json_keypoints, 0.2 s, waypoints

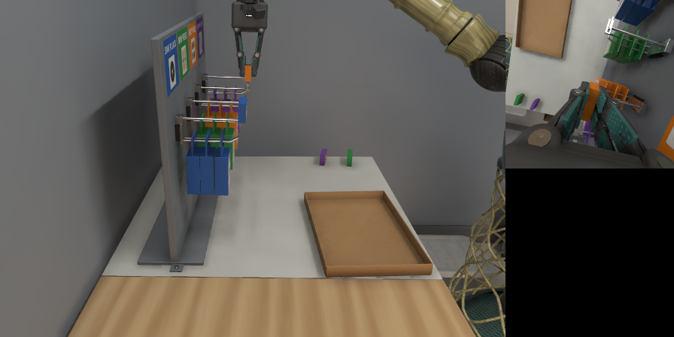R 804 -429 319, 9 7 -99, 80 -59 3, 13. Camera 1418 490 522, -52 -76 -38, -83 56 -1
{"arm": {"points": [792.8, -437.7, 437.9, 790.5, -418.8, 318.3, 817.4, -438.6, 319.3]}}

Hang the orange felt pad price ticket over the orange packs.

{"arm": {"points": [793.4, -440.8, 431.9, 793.4, -423.1, 312.4, 815.8, -439.5, 313.2]}}
